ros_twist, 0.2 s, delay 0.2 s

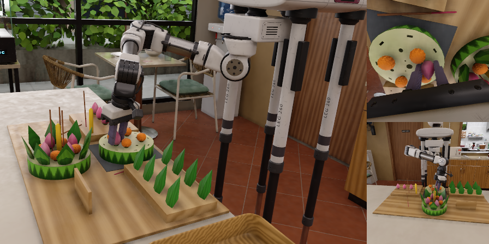R 723 53 72, 8 -19 -98, 93 36 0, 27. Base. Camera 1108 1036 517, -50 -79 -34, -85 52 6

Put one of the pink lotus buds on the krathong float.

twist: {linear: {x: 0.000, y: 0.000, z: 0.000}, angular: {x: 0.00, y: 0.00, z: 0.00}}
gripper: {position: 0.042}
cmd_vel: {linear: {x: 0.000, y: 0.000}, angular: {z: 0.00}}
